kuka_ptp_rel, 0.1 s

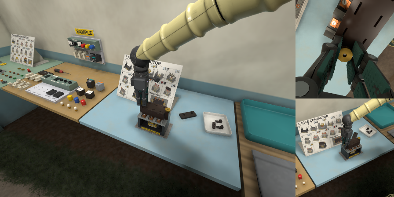R joints 138 -5 49 96 -34 -56 147, 639 209 158, 0 -1 -100, -100 -9 0, 20. Torso joints 568. Base. Camera 133 26 580, 76 23 -60, 29 -96 0

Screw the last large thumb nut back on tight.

PTP_REL {A1 0.31, A2 -0.28, A3 -0.47, A4 -0.01, A5 0.78, A6 0.31, A7 1.52}
GRIP(10.8)
